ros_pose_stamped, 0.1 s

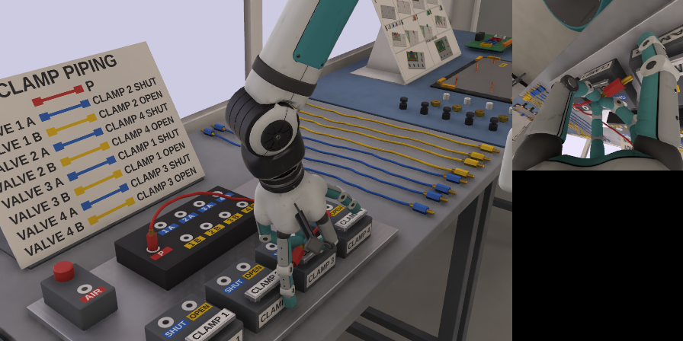R 404 244 74, 0 -41 -91, 100 1 0, 1, tips 0 -7 133, 89 -29 145, 5 7 132, -6 7 133, -89 -29 145. Base. Camera -2 843 558, 57 -69 -45, -77 -64 -1
pose: {position: {x: 0.4038, y: 0.2437, z: 0.0742}, orientation: {x: 0.689, y: 0.693, z: -0.148, w: 0.148}}
gripper: {position: 0.0007}
thumb: {thumb_x: 0.0000, thumb_y: -0.0067, thumb_z: 0.1326}
index: {index_x: 0.0891, index_y: -0.0292, index_z: 0.1452}
middle: {middle_x: 0.0051, middle_y: 0.0068, middle_z: 0.1323}
ring: {ring_x: -0.0064, ring_y: 0.0073, ring_z: 0.1330}
little: {little_x: -0.0895, little_y: -0.0286, little_z: 0.1453}
base: {forward: 0.0000, left: 0.0000, turn_left: 0.000}

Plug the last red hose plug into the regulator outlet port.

pose: {position: {x: 0.4044, y: 0.2483, z: 0.0692}, orientation: {x: 0.690, y: 0.693, z: -0.147, w: 0.148}}
gripper: {position: 0.0000}
thumb: {thumb_x: 0.0000, thumb_y: -0.0015, thumb_z: 0.1284}
index: {index_x: 0.0891, index_y: -0.0286, index_z: 0.1453}
middle: {middle_x: 0.0020, middle_y: 0.0035, middle_z: 0.1291}
ring: {ring_x: -0.0014, ring_y: 0.0023, ring_z: 0.1290}
little: {little_x: -0.0894, little_y: -0.0285, little_z: 0.1454}
base: {forward: 0.0000, left: 0.0001, turn_left: 0.000}
